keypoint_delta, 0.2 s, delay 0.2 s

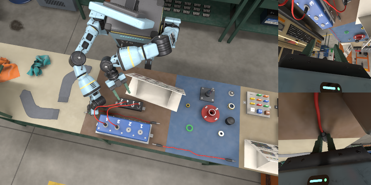R -381 1394 380, -50 86 -8, 14 0 -99, 16. L -100 1053 389, 38 72 -58, 83 0 56, 62. Base. Camera 1410, -1 93 36, 100 1 0

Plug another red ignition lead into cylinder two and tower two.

R469436515503501495495502527 L500500500 B500500500
